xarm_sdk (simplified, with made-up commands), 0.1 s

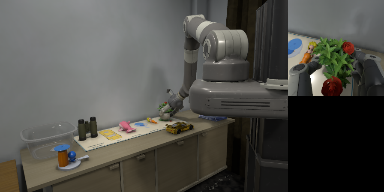R 393 -642 55, 63 -32 -71, -45 -89 0, 63, tips 0 -43 176, 30 33 177, 0 43 178, -30 39 178. Base. Camera 118 734 421, 29 -94 -17, -96 -29 -4
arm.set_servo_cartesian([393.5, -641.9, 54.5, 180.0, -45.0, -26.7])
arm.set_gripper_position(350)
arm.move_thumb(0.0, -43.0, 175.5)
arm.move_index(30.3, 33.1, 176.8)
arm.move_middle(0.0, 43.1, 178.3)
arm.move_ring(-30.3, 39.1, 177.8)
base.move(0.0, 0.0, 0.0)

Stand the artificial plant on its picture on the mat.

arm.set_servo_cartesian([392.7, -642.7, 50.0, 179.8, -45.1, -26.7])
arm.set_gripper_position(270)
arm.move_thumb(0.0, -32.8, 173.8)
arm.move_index(30.3, 32.8, 176.7)
arm.move_middle(0.0, 33.1, 177.2)
arm.move_ring(-30.3, 32.4, 176.8)
